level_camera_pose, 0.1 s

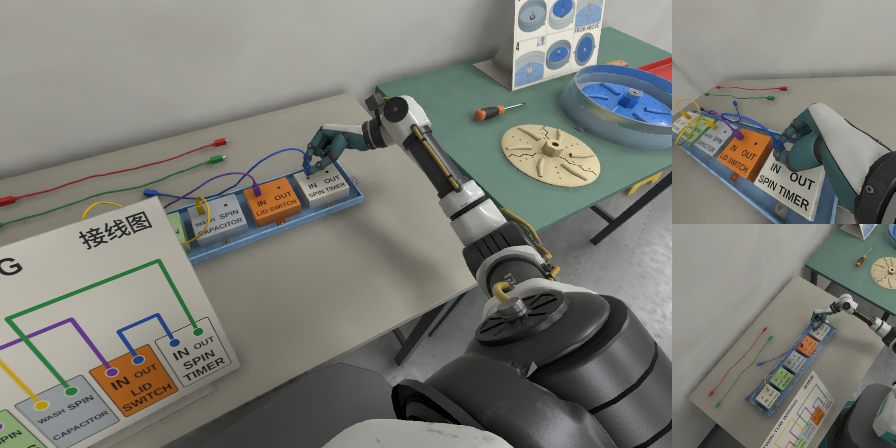R -41 484 526, -64 59 -48, -60 0 80, 1, tips 16 35 124, 16 58 126, 7 45 63, -11 43 56, -22 42 51. Base. Camera 557, 2 80 60, 100 -3 0
R490621381436559452440500580001t500500500i500500500m500500500r500500500l500500500 B500500500

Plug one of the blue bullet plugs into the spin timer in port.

R490622382436559452440500580000t501507498i502492498
